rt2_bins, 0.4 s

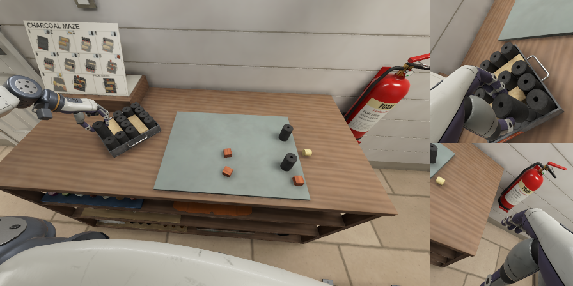R 360 -516 262, 0 0 -100, 100 0 0, 96, tips 15 -12 123, 21 106 124, 4 106 125, -13 107 122, -28 104 102. L 481 552 120, 0 0 -100, -81 58 0, 33, tips 15 -20 124, 24 -70 125, 7 -68 126, -10 -42 56, -22 -42 51. Base. Head 12 52. Camera 124 16 600, 60 13 -79, 21 -98 0

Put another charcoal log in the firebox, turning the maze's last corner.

0 128 128 128 128 128 128 0 128 128 128 128 128 128 128 128 128 128 128 128 128 128 128 128 127 95 127 126 128 205 128 128 128 128 128 128 128 128 128 128 128 128 128 128 128 128 128 128 128 128
